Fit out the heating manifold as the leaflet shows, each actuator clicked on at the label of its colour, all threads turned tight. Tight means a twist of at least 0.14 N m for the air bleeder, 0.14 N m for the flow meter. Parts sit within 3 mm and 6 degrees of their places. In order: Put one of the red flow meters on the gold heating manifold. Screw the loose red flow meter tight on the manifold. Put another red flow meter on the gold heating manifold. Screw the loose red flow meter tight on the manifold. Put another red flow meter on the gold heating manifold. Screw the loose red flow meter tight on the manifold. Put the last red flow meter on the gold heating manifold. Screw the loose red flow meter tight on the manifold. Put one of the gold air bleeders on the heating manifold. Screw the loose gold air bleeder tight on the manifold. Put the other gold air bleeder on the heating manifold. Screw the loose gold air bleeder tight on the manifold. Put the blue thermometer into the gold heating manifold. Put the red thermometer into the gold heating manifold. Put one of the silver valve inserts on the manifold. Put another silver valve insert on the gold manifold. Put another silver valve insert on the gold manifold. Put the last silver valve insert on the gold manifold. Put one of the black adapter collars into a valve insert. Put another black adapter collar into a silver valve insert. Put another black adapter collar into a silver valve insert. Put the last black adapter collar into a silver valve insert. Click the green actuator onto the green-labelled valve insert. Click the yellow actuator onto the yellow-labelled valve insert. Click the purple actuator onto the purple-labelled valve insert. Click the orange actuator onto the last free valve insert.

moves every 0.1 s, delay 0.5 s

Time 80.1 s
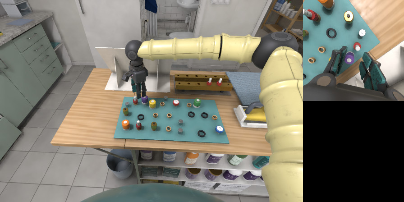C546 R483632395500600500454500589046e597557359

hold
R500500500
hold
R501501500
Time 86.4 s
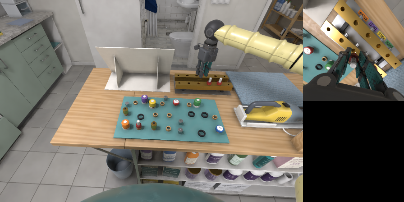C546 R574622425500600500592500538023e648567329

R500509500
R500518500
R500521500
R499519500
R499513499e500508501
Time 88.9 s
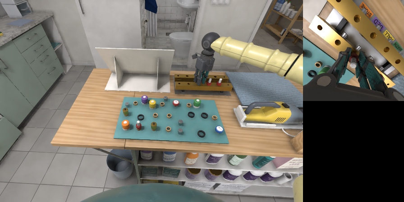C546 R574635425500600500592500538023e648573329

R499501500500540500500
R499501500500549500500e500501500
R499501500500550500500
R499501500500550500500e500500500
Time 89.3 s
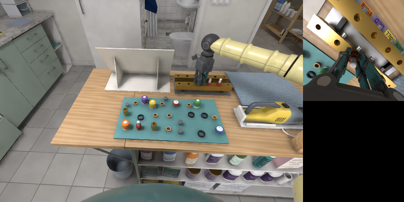C546 R574637425500600500593500537023e648573329

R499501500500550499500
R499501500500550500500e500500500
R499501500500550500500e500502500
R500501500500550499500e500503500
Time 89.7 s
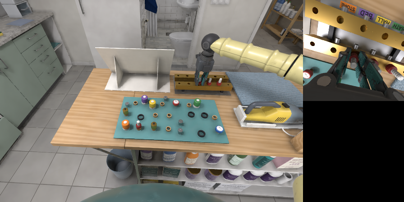C546 R574637425500600500598500479023e648573330

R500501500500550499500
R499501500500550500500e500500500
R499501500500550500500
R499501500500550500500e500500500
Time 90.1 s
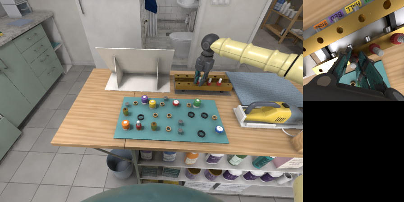C546 R574637425500600500556500417023e648573330

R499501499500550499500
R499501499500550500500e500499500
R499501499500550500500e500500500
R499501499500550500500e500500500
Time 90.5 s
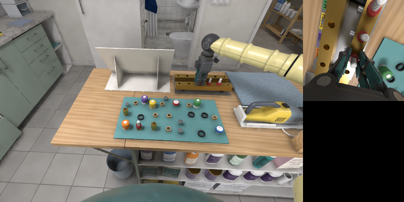C546 R574637425500600500483500402023e648572330

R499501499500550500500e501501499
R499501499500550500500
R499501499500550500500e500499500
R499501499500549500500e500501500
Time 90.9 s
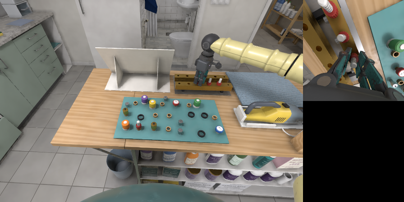C546 R574636425500600500419500441023e648572330

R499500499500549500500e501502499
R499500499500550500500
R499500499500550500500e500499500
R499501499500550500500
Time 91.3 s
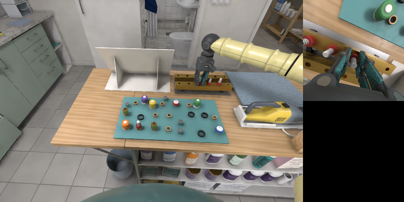C546 R574637425500600500401500514023e648571329

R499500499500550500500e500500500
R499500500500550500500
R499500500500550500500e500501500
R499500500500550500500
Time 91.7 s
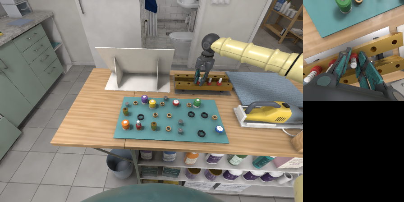C546 R574637425500600500438499579023e648571329

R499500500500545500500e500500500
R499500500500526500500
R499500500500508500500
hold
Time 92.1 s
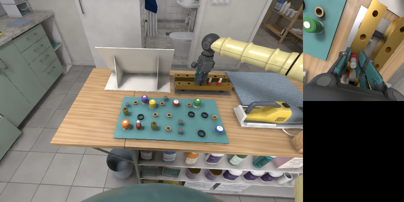C546 R574636425500600500510500599023e648570329

R499500500500500500500
R499500500500500500510
R499499500500498500500
R499498500500491500500
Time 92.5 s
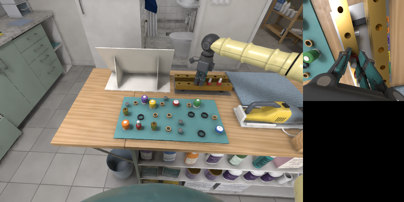C546 R574637425500600500558500581023e648570330

R499498500500474500500e500501500
R499499499500458500500
R500500499500451500500e501502499
R500499500500450500500
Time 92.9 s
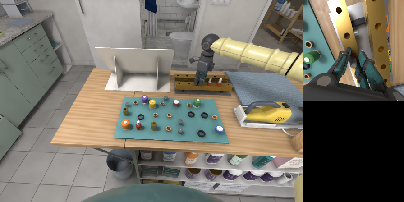C546 R574637425500600500558500581033e648570330

R500500500500450500500e500501500
R499499500500450500500e500502500
R499500499500450500500
R499499500500450500500e500502501
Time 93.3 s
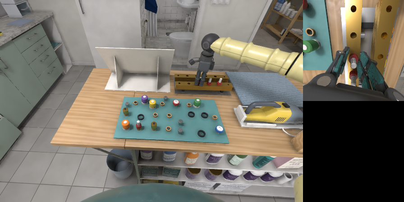C546 R574636425500600500515500599033e648570329

R500499500500450500500
R500501500500450500500e500502500
R499501499500450499500
R499499500500450499500e499502501
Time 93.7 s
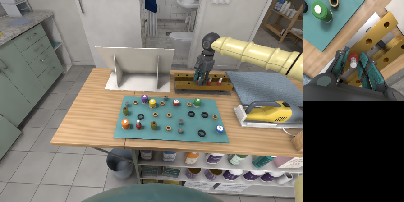C546 R574635425500600500442499582033e648569329

R499498500500451500500
R499500499499451500500e500503500
R500500500500450500500
R500501500500450500500e501502499
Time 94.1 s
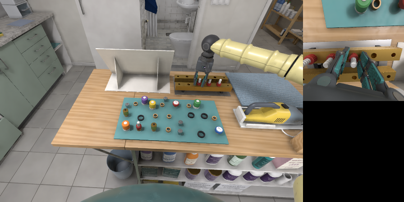C546 R574637425499600500402499519033e648571330

R499499500500451500500
R499499499500451500500e500500500
R499499500500450500500e500502500
R500500500500449500500
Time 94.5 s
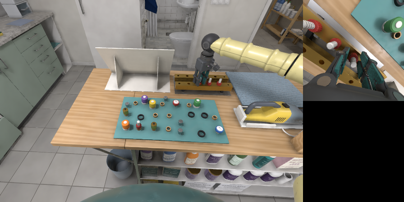C546 R574636425500600500416500445033e648572330

R500500500500450500500e501501499
R499499499500451500500
R499500499500453500500e501502499
R499499500500465500500
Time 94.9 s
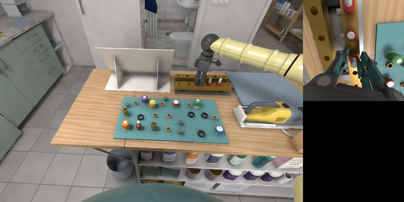C546 R574636425500600500477500403033e648572330

R499500500500479500467
R499499500
R499499499500505500500
R500499500500526500500e501502499
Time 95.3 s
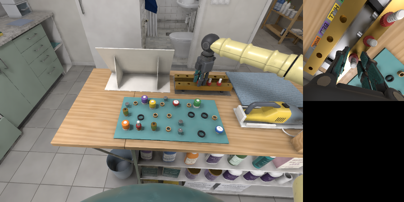C546 R574637425500600500550500414033e648573330

R500500500500543500500
R500500500500549500500e500499500
R499500500500549499500e499502501
R499500500500549500500
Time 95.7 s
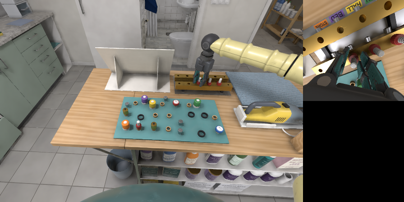C546 R574637425500600500571500429033e648572330

R499500500500549500500e499499501
R499500499500549500500
R499500499500550500500e501500499
R499500499500549500500
